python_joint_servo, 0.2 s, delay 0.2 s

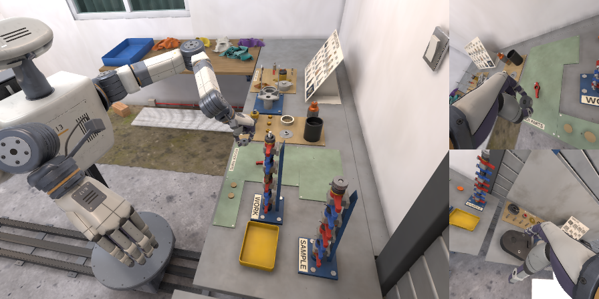R joints 121 47 -96 98 85 -81 51, 589 -211 404, 0 0 -100, 100 0 0, 96, tips 15 -12 123, 21 106 124, 4 106 125, -13 107 122, -28 104 102. L joints 102 56 -106 107 59 -94 108, 563 343 186, 0 0 -100, -55 -83 0, 16, tips 15 -24 124, 15 -65 125, 7 -45 62, -10 -43 56, -22 -42 51. Torso joints 652. Camera 906 -331 833, -41 62 -67, 87 48 -9
right.servo_j([2.118, 0.819, -1.672, 1.703, 1.480, -1.408, 0.896])
right.gripper.move(0.096)
right.move_thumb(0.015, -0.012, 0.123)
right.move_index(0.021, 0.106, 0.124)
right.move_middle(0.004, 0.106, 0.125)
right.move_ring(-0.013, 0.107, 0.122)
right.move_little(-0.028, 0.104, 0.102)
left.servo_j([1.773, 0.973, -1.846, 1.867, 1.037, -1.632, 1.882])
left.gripper.move(0.016)
left.move_thumb(0.015, -0.024, 0.124)
left.move_index(0.015, -0.065, 0.125)
left.move_middle(0.007, -0.045, 0.062)
left.move_ring(-0.010, -0.043, 0.056)
left.move_little(-0.022, -0.042, 0.051)
torso.move(0.652)

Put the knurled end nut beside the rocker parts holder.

left.servo_j([1.595, 1.063, -1.906, 1.928, 0.851, -1.492, 1.967])
left.gripper.move(0.001)
left.move_thumb(0.016, -0.038, 0.121)
left.move_index(0.017, -0.051, 0.121)
left.move_middle(0.007, -0.045, 0.063)
left.move_little(-0.021, -0.042, 0.051)
